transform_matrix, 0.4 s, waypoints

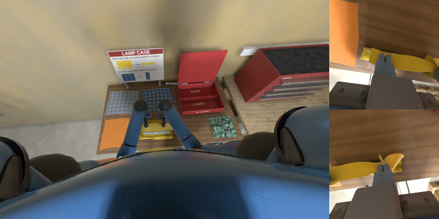R 399 -37 150, 0 1 -100, 0 -100 -1, 2. L 407 100 149, 0 0 -100, 1 -100 0, 2. Base. Head -6 63. Camera 93 -6 920, 45 -5 -89, -10 -99 0
right matrix: 1.000 -0.002 -0.004 0.399 -0.002 -1.000 0.008 -0.037 -0.004 -0.008 -1.000 0.150; gripper: 0.002
left matrix: 1.000 0.006 -0.003 0.407 0.006 -1.000 0.002 0.100 -0.003 -0.002 -1.000 0.149; gripper: 0.002
base: 0.000 0.000 0.000
head: -0.102 1.098

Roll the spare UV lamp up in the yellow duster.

right matrix: 1.000 -0.001 -0.004 0.402 -0.001 -1.000 0.008 -0.038 -0.004 -0.008 -1.000 0.149
left matrix: 1.000 0.006 -0.003 0.409 0.006 -1.000 0.002 0.099 -0.003 -0.002 -1.000 0.149; gripper: 0.001
